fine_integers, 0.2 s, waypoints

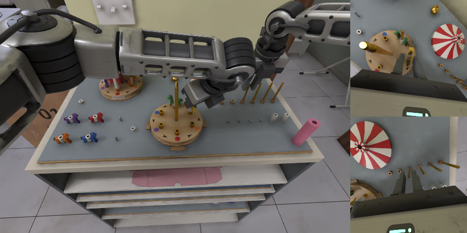R 551 -250 90, 17 0 -99, 2 -100 0, 17. L 480 -63 92, 43 26 -87, 51 -86 0, 23. Base. Head -2 48. Camera 119 -2 432, 67 -2 -74, -3 -100 0
55147,-24987,9040,-31286,-304,-2719,1727,48013,-6303,9248,-28049,-7702,-7492,2332,0,0,0,-270,8382

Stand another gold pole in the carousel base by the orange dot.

55146,-24988,9140,-31281,-302,-2738,0,48215,-6207,10748,-28061,-7696,-7491,2332,-4,-2,2,-293,8376
